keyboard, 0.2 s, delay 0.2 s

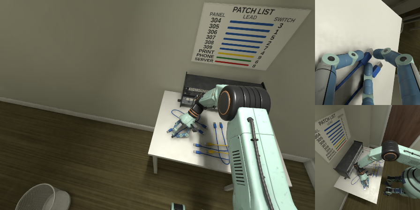R 107 740 366, -57 71 -42, -80 -35 48, 21, tips 0 -16 145, 17 11 146, -16 11 146. Base. Camera 758, 0 78 62, 100 0 0

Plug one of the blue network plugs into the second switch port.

> a3 w2 q1 x5 index -1 0 0
